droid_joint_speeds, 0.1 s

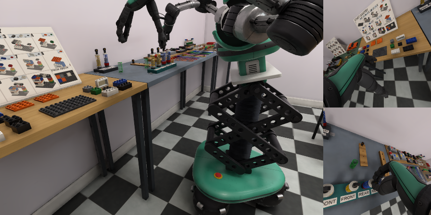R joints 142 43 -115 122 81 -97 120, 489 -173 935, 0 0 -100, 67 -75 0, 10, tips 14 32 124, 23 57 125, 6 58 126, -10 41 56, -22 42 51. L joints 119 114 -68 130 92 -88 27, 362 432 1020, -1 -1 -100, -98 -19 1, 96, tips 15 12 123, 21 -106 124, 4 -106 125, -13 -107 122, -28 -104 102. Torso joints 149. Base. Camera 139 951 1042, 29 -87 -41, -95 -30 -3

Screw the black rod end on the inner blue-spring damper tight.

[0.18, 0.78, -0.12, 0.37, -0.33, 1.15, -2.10, 0.73, 0.009, 0.012, 0.000, 0.000, 0.000, 0.000, 0.000, 0.000, 0.000, 0.000, 0.000, 0.000, 0.004, -0.012, 0.043, 0.01, -0.02, 0.03, -0.04, 0.02, -0.03, -0.01, 0.00, 0.000, 0.000, 0.000, 0.000, 0.000, 0.000, 0.000, 0.000, 0.000, 0.000, 0.000, 0.000, 0.000, 0.000, 0.000, -0.012, 0.000, 0.000, 0.00]
